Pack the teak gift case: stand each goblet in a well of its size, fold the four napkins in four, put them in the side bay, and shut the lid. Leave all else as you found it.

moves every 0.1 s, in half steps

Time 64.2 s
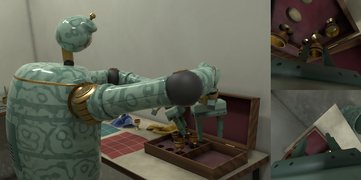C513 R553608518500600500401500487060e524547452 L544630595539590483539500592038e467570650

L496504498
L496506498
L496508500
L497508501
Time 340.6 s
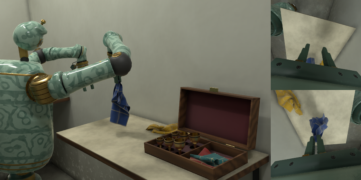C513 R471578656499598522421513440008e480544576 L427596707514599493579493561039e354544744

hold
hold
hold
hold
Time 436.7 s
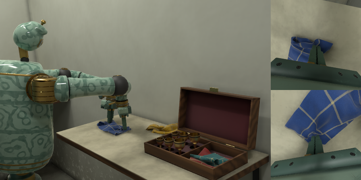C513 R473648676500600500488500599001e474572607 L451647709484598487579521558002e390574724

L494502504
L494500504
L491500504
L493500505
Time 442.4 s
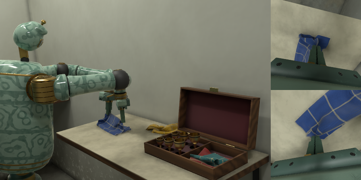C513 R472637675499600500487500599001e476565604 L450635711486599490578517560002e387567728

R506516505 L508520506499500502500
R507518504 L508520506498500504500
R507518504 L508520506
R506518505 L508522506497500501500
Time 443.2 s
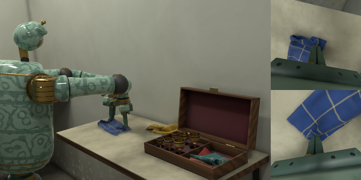C513 R475645677499600500487500599001e474571607 L454645714483598488578521559002e392574722

R503508504 L502512501
R502504501 L501506503
R500502500
hold
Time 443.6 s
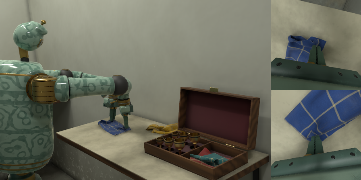C513 R475646678499600500488499599001e474572608 L454646714483598488578521559002e393575721

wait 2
R501498498 L500500500
R504500500498500499510 L502500501499500502510
R509500500498500499505 L504502502499500502504
R512502499500500500521 L505504503500500500511
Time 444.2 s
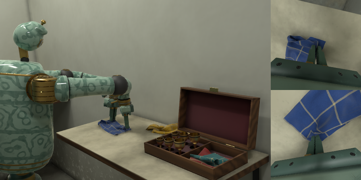C513 R476646678500600500487500599001e474572608 L455646715483598487578521559002e394576720

R515500497 L510502507
R517498493500500500525 L515498510500500500506
R517496493 L517496511
R517494497 L513494509
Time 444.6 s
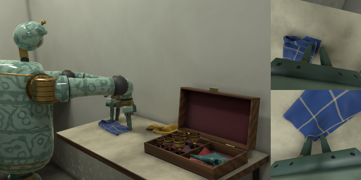C513 R480646677500600500487500599026e474573607 L457647717483598487578522559026e397577715

R518490500 L511490510
R515486501 L509488509501500498500
R512482499500492500500 L505486507505496494500
R505480498500482500504 L498482504507492490505e475474541
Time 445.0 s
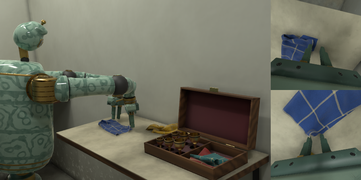C513 R484644677499600500485500599026e474572607 L460644719484598488577519560026e398576714

R501480498500480500500 L494480504508490488500e468470549
R499482497500480500500 L492478503508490488505
R502482496498480499500 L491482500507490490500
R501480498498480499504 L491480500507490490500
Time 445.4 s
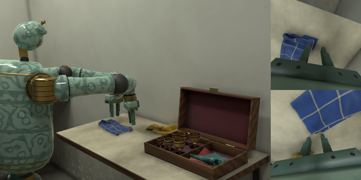C513 R484640676500600500470500596030e475570606 L458641719493600494574509567033e391570723

R499480497500480500500 L491480500507490490500
R500480496500480500500 L491480500507490490504
R500482496500480500500 L493480501508490488500
R499482497500482500504 L490480502508490488500
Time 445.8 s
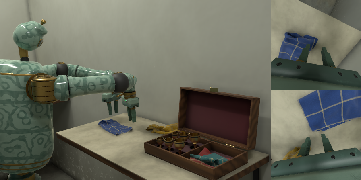C513 R484636676500600500456500590034e475569605 L457637719501600499569500573037e386566729

R499480497498482499500 L490480502507492490500
R499480497498480499500 L491480500507492490503
R499484497500482500500 L493482501506492492500
R501486498500486500500 L493484501506492492500
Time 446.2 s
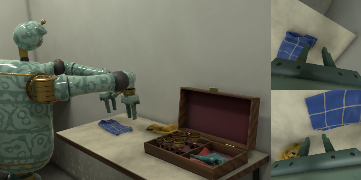C513 R484633676500600500444500583038e476567605 L455633720508600505564491576040e381562733

R501488498500490500500 L496488500505494496500
R500492500500494500500 L496492500502496496500
hold
R498498499
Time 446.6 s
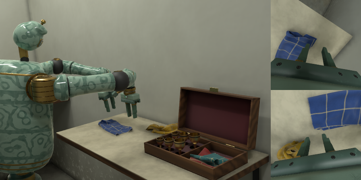C513 R484631676500600500440500580038e476567604 L454631720511599508561487578040e380561734

hold
hold
R500500500500496500500
R500500500500490500500 L496500498500496500500
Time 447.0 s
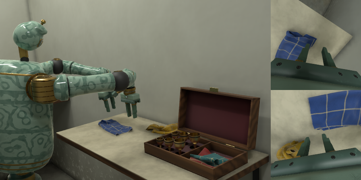C513 R484631676500600500439500579038e476567604 L454631720511599508561487578040e380561734

R497500501500482500500 L496500495501492498500
R497498501500474500503 L492498494499490497500
R499498502500468500500 L491498491499488497500
R499500502498464499500 L490500493500486496500
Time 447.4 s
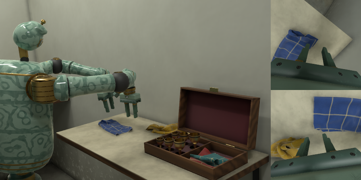C513 R484631676500600500424500565041e476568604 L453631718512599508554486583040e379560735

R499500502498462499500 L488500492500484496500
R497500501500462500500 L488500492500484496500
R497500501499462502500 L489498490499484497500
R499500502499462502500 L489498490499484497500
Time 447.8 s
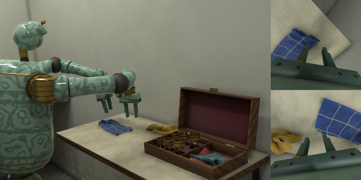C513 R484631676500600500409500541041e475570605 L450631717514599510543485589040e377559736

R499500502500462500500 L491500491500484496500
R499498502500462500500 L491500491500484496500
R499498502498462499500 L489500490499484497500
R499500502498462499500 L489500490499486497503
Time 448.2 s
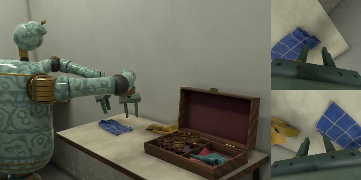C513 R484631677500600500401500513041e475571605 L449632715515598511532484594040e376558736

R497500501500460500500 L491500491500486496500e497490501
R497500501500462500500 L493498492500484496500e501488498
R496500503500462500500 L493500487497484496500e501490498
R497500505500462500500 L491500487497484496500e497494501
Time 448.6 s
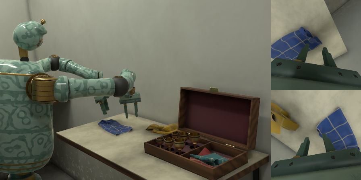C513 R484632677500600500401500484041e475573606 L447632713517598512520484597043e376555736

R496500507498462499500 L489500486498486495500
R494500508498462499503 L492500485501486494500
R492500507500462500500 L493502483500484496500
R495502506500462500500 L493500483498484495500
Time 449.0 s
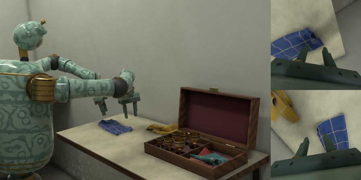C513 R483632679500600500410500457044e474574607 L445632710519597514508484598043e376555736

R495502506500462500500 L493500483498484495500
R494500508500464500500 L495500484498486495503
R494500508498464499500 L496502482498486495500
R494500508498462499500 L496502482499484493500
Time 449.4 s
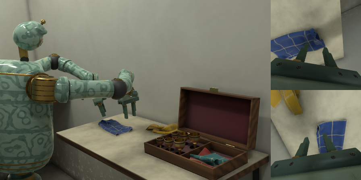C513 R482633681500600500425500434044e472576609 L445633706522596515497485599046e376554736

R494500508499460502500 L496502482499484493500
R494500508499462502500 L496500482498486495500
R495502506500462500500 L496500482500486496500
R492502507500462500500 L497500483500484496500
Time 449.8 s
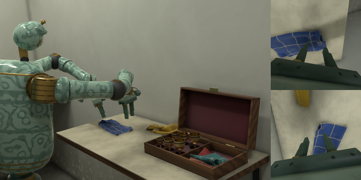C513 R481633682500600500447500415044e471578611 L444633702524596518485486598046e378553735

R492500507500462500500 L500500482498484495500
R490502511498462499500 L500502482498486495500
R486504513498462499500 L500502482498486495500
R486504515500464500500 L501502480496484494500
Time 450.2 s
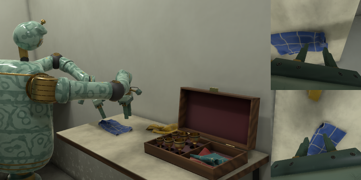C513 R478634685500600499473499404044e469579613 L444633699525595519473488596046e380553733

R485502517500462500500 L503502477497484492500
R483502516500462500500 L505502478499486493500
R484504514500462500500 L506502480498486495500
R484504514500462500500 L506502479496484494500
